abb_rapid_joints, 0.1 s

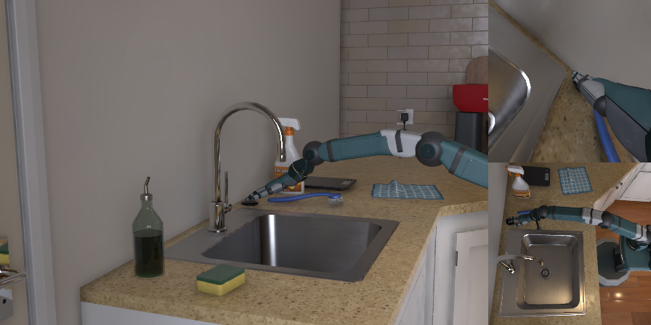R joints 8 60 42 37 0, 852 -98 902, 8 -1 -100, 99 -14 8, 31, tips 55 104 74, 27 143 96, 5 156 99. Torso joints 514. Camera 186 1733 1387, 38 -91 -16, -92 -39 -1
MoveAbsJ [8.2,60.0,41.7,36.5,-0.3], vmax, fine, tool0;
g_MoveTo 30.8;
Set_thumb [55.3,103.8,74.1];
Set_index [26.7,143.5,95.9];
Set_middle [4.9,155.7,99.2];
Set_torso [514.3];

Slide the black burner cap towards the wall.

MoveAbsJ [8.4,51.3,57.5,30.0,0.0], vmax, fine, tool0;
g_MoveTo 29.8;
Set_thumb [56.0,104.3,74.2];
Set_index [26.7,144.5,95.9];
Set_middle [4.6,151.5,104.4];
